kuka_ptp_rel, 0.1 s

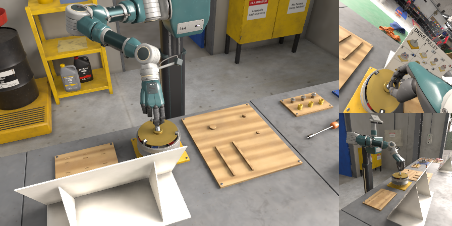R joints 114 68 -122 110 -118 59 -116, 558 -308 1014, -1 -1 -100, 98 -22 -1, 17, tips 16 31 124, 24 61 124, 6 65 125, -10 43 56, -22 41 51. Torso joints 724. Base. Camera 1333 -544 1670, -74 27 -62, 36 93 -3

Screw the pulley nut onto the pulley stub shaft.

PTP_REL {A1 -0.07, A2 -0.12, A3 0.04, A4 -0.32, A5 0.12, A6 -0.13, A7 -0.18}
GRIP(2.8)
